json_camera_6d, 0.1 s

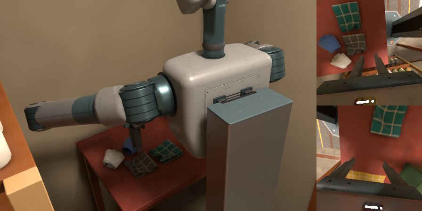R 207 113 1480, 18 81 56, -57 -38 73, 110. L -95 187 1259, 11 89 45, 53 33 -78, 39. Base. Camera 980, -7 -86 -50
{"right": {"position": [0.207, 0.113, 1.480], "rotation": [-0.802, 0.448, -0.395, -0.570, -0.376, 0.731], "gripper": 0.110}, "left": {"position": [-0.095, 0.187, 1.259], "rotation": [0.838, -0.325, 0.438, 0.535, 0.328, -0.779], "gripper": 0.039}, "base": [0.000, 0.000, 0.000]}

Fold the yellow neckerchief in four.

{"right": {"position": [0.211, 0.112, 1.484], "rotation": [-0.803, 0.443, -0.398, -0.569, -0.375, 0.731], "gripper": 0.110}, "left": {"position": [-0.091, 0.185, 1.262], "rotation": [0.839, -0.320, 0.441, 0.535, 0.327, -0.779], "gripper": 0.039}, "base": [0.000, 0.006, -0.009]}
